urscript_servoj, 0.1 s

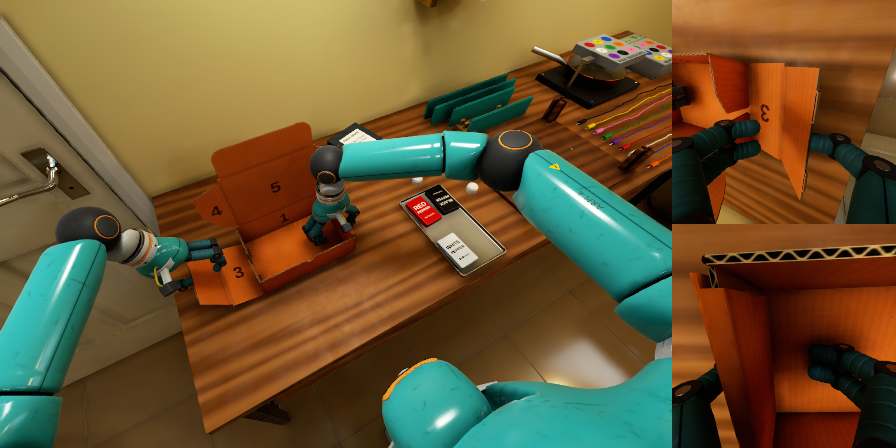R joints 88 36 -82 69 89 -78 -36, 549 -109 3, 0 -2 -100, 5 100 -2, 46, tips 0 -32 129, 12 31 131, -12 31 131. L joints 75 48 -54 66 96 -84 -64, 571 187 65, -2 -37 -93, 6 93 -37, 43, tips 0 30 129, 12 -31 131, -12 -31 130. Torso joints 481. Base. Camera 188 101 631, 49 -30 -82, -54 -84 -1
servoj([1.5335, 0.6287, -1.4273, 1.2084, 1.5513, -1.3692, -0.6307]) # right
rq_move(162) # right
set_thumb([0.000, -0.032, 0.129]) # right
set_index([0.012, 0.031, 0.131]) # right
set_middle([-0.012, 0.031, 0.131]) # right
servoj([1.3003, 0.8458, -0.9404, 1.1551, 1.6772, -1.4632, -1.1166]) # left
rq_move(167) # left
set_thumb([0.000, 0.030, 0.129]) # left
set_index([0.012, -0.031, 0.131]) # left
set_middle([-0.012, -0.031, 0.130]) # left
set_torso([0.481])
set_base([0.000, 0.000, 0.0000])

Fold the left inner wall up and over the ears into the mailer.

servoj([1.5320, 0.6138, -1.4376, 1.1933, 1.5438, -1.3706, -0.6272]) # right
rq_move(148) # right
set_index([0.012, 0.040, 0.135]) # right
set_middle([-0.012, 0.036, 0.134]) # right
servoj([1.3006, 0.8357, -0.8849, 1.1543, 1.7418, -1.4629, -1.1135]) # left
rq_move(170) # left
set_thumb([0.000, 0.028, 0.129]) # left
set_base([0.000, 0.000, -0.0002])
